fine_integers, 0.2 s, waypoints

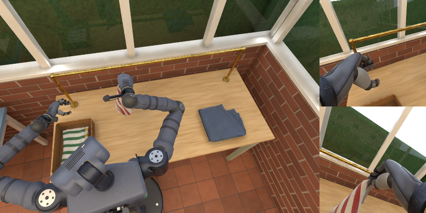R 536 -168 462, 54 9 -84, 83 -18 52, 0, tips 14 39 125, 21 50 125, 4 50 126, -13 47 122, -27 49 109. L 593 180 272, 27 -53 -80, -92 10 -37, 40, tips 15 -19 124, 21 -74 125, 4 -75 125, -12 -75 121, -28 -78 110. Base. Camera -104 -151 1273, 46 -19 -87, -32 -95 3
53604,-16837,46214,20927,17906,7048,0,1366,3949,12514,2098,4997,12542,436,4972,12608,-1269,4709,12181,-2717,4882,10886,59329,18029,27198,18047,-22208,9227,4002,1478,-1932,12429,2116,-7403,12538,406,-7464,12540,-1248,-7497,12144,-2794,-7751,10954,0,0,0

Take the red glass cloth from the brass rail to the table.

53599,-16831,46228,20862,18009,7069,0,1779,6323,11582,1959,3705,11976,483,4174,12216,-1269,4702,12181,-2709,4878,10886,59258,18071,27186,18127,-22056,9275,4001,1500,-1969,12435,2113,-7422,12540,406,-7459,12544,-1251,-7480,12141,-2789,-7736,10955,2,0,2
